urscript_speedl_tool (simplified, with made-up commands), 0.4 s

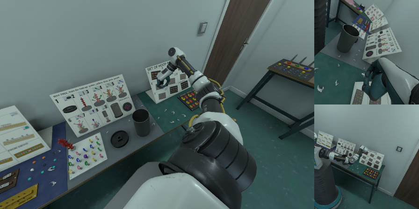R 41 470 595, 0 100 0, -94 0 -33, 0, tips 18 38 106, 19 53 108, 6 44 68, -10 42 60, -21 40 54. Base. Head -48 47. Camera 663, 0 74 68, 100 0 0

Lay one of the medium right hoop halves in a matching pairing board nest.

speedl(in_tool([0.001, 0.000, 0.000, 0.00, 0.00, 0.00]), a=5)
rq_move(255)
set_thumb([0.000, 0.000, 0.000])
set_index([0.000, 0.000, 0.000])
set_middle([0.000, 0.000, 0.000])
set_ring([0.000, 0.000, 0.000])
set_little([0.000, 0.000, 0.000])
set_base([-0.040, -0.145, 0.041])
set_head([0.00, 0.00])
